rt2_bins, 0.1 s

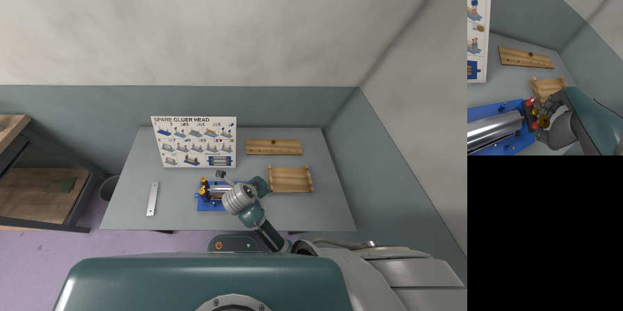R 317 -77 163, 0 1 -100, 68 -73 -1, 22, tips 14 28 125, 23 64 125, 6 65 125, -10 42 58, -22 41 53. Base. Head 0 60. Camera 118 1 796, 51 0 -86, 0 -100 0

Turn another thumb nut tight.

0 128 127 127 128 129 170 184 128 126 128 128 129 128 128 130 128 128 128 128 128 128 128 128 128 128 128 128
